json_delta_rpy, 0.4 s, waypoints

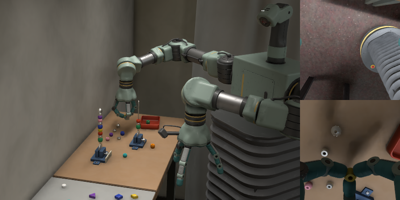R 320 -581 62, 1 0 -100, -71 70 -1, 11, tips 0 -13 131, 12 6 131, -12 6 131. L 495 170 202, 0 0 -100, 0 -100 0, 142, tips 0 82 147, 71 -41 147, -71 -41 147. Base. Camera 1225 1135 844, -49 -81 -34, -86 51 2

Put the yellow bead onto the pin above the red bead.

{"right": {"position": {"x": 7.8, "y": 72.2, "z": 147.2}, "rotation": {"roll": 0.1, "pitch": 0.2, "yaw": 0.0}, "grip": 0.00, "thumb": {"thumb_x": 0.0, "thumb_y": 10.1, "thumb_z": -6.9}, "index": {"index_x": -15.0, "index_y": -8.0, "index_z": -11.5}, "middle": {"middle_x": 14.9, "middle_y": -8.0, "middle_z": -11.6}}, "left": {"position": {"x": 0.2, "y": 0.1, "z": -0.1}, "rotation": {"roll": -0.1, "pitch": -0.1, "yaw": 0.0}}, "base": {"forward": 0.0, "left": 0.2, "turn_left": 0.0}}
